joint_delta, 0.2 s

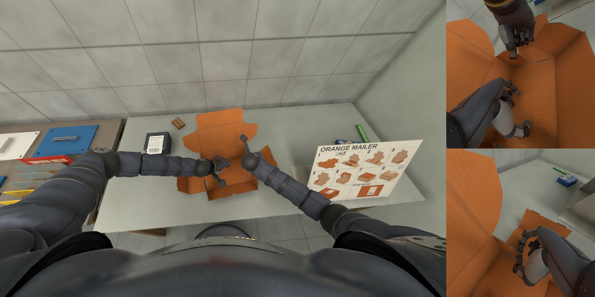R joints 18 21 -53 91 -5 -81 130, 501 -127 48, 30 34 -89, 39 -90 -21, 0, tips 19 34 107, 23 51 106, 7 44 63, -10 42 56, -22 41 51. L joints 52 24 -107 86 13 -34 64, 446 4 13, 1 0 -100, -73 68 -1, 41, tips 14 -10 118, 15 -87 120, 6 -44 74, -10 -40 66, -21 -39 60. Torso joints 849. Base. Head 0 58. Camera 117 -1 766, 53 0 -85, 0 -100 0

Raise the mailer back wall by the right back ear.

R498499497497498506500501t499512493i498494498m500500500r500502499l500501500 L496539528576455463508499t499500500i501501501m500500500r500500500l501500500 B500500500
